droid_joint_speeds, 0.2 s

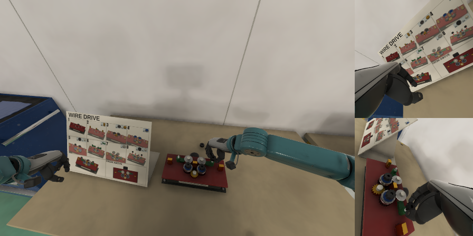R joints 54 59 -66 122 45 -60 39, 448 -205 119, 1 -1 -100, 90 43 0, 18, tips 15 31 124, 23 64 125, 6 63 125. L joints 65 89 -76 128 51 -53 53, 411 371 164, 0 0 -100, -100 1 0, 9, tips 15 -29 125, 15 -64 125, 6 -44 74. Torso joints 379. Base. Camera 131 -9 598, 79 -9 -61, -11 -99 0

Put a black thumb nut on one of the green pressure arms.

[-0.06, -0.01, -0.02, -0.04, -0.06, 0.06, -0.01, 0.97, 0.000, 0.000, 0.000, 0.000, 0.000, 0.000, 0.000, 0.000, 0.000, 0.00, 0.00, 0.00, 0.00, 0.00, 0.00, 0.00, 0.90, 0.000, 0.000, 0.000, 0.000, 0.000, 0.000, 0.000, 0.000, 0.000, 0.000, 0.000, 0.000, 0.00]
